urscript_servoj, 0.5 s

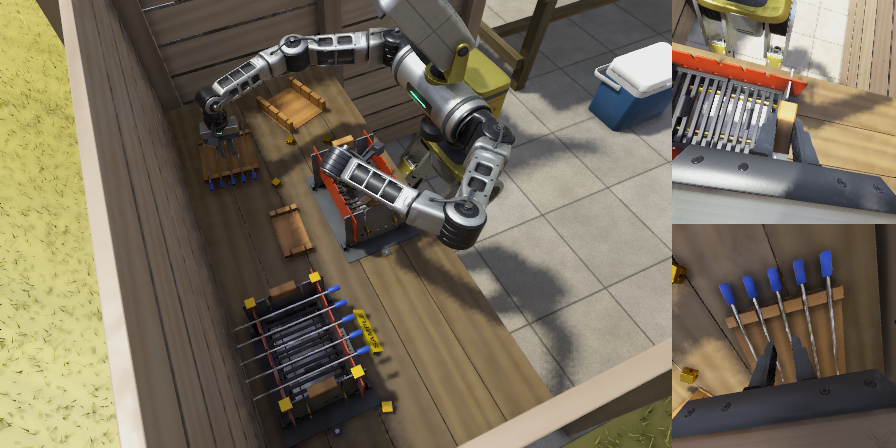R joints 90 28 -99 42 -83 85 -65, 604 -300 64, -1 0 -100, 98 -21 -1, 22. L joints 105 42 -95 105 -49 107 65, 318 163 195, -53 2 -85, 5 100 0, 21. Torso joints 326. Base. Camera 688 748 1096, -22 -51 -83, -90 44 -4
servoj([1.5756, 0.4951, -1.7203, 0.7316, -1.4564, 1.4801, -1.1314]) # right
rq_move(205) # right
servoj([1.8319, 0.7262, -1.6627, 1.8259, -0.8597, 1.8668, 1.1316]) # left
rq_move(207) # left
set_torso([0.326])
set_base([0.000, 0.000, 0.0000])

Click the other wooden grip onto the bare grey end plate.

servoj([1.5495, 0.4586, -1.7180, 0.6493, -1.4587, 1.4585, -1.2090]) # right
rq_move(254) # left
